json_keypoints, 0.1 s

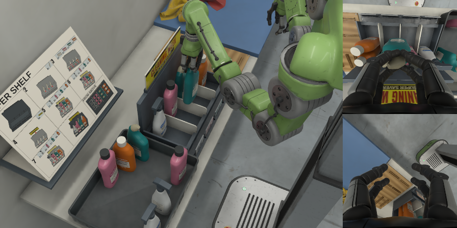R 250 -539 211, 0 0 -100, -70 71 0, 50, tips 18 -33 146, 18 33 147, -18 33 147, -18 -33 146. L 473 -84 274, 0 2 -100, -1 100 2, 0, tips 19 6 146, 18 -6 146, -18 -6 146, -18 6 146. Base. Camera 106 874 1311, 26 -55 -79, -90 -43 0
{"right": {"points": [251.0, -538.5, 330.8, 275.1, -563.6, 210.8, 225.9, -513.8, 210.9], "thumb": [18.5, -32.8, 146.1], "index": [18.4, 33.2, 146.6], "middle": [-18.4, 33.2, 146.6], "ring": [-18.4, -33.1, 146.3]}, "left": {"points": [473.2, -86.2, 394.3, 472.6, -74.0, 274.5, 472.8, -94.0, 274.1], "thumb": [18.9, 6.2, 145.8], "index": [18.4, -5.8, 146.0], "middle": [-18.4, -5.6, 145.8], "ring": [-18.4, 6.3, 146.0]}, "base": [0.0, 0.0, 0.000]}

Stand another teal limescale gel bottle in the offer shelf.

{"right": {"points": [250.7, -538.4, 330.9, 274.8, -563.5, 210.8, 225.6, -513.6, 210.9], "thumb": [18.5, -32.9, 146.1], "index": [18.4, 33.3, 146.5], "middle": [-18.4, 33.4, 146.5], "ring": [-18.4, -33.2, 146.2]}, "left": {"points": [471.8, -118.6, 394.0, 472.3, -108.1, 274.1, 472.2, -128.3, 274.0], "thumb": [17.9, -1.8, 141.8], "index": [18.4, 6.0, 140.7], "middle": [-18.4, 5.9, 140.5], "ring": [-18.4, -6.7, 140.0]}, "base": [0.0, 0.1, 0.000]}
